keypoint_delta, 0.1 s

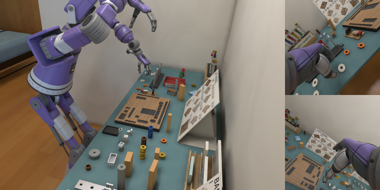R 13 248 1163, 0 100 0, 96 0 -27, 96, tips 15 -12 123, 21 106 124, 4 106 125, -13 107 122. L 46 684 1630, 0 100 0, -86 0 51, 45, tips 15 -17 124, 24 -77 125, 6 -77 125, -10 -40 66. Base. Camera 1552, 3 47 88, 100 -6 0

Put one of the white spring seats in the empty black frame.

R500500500 L499505498504500498496500502t500500500i500500500m500500500r500500499 B500500500
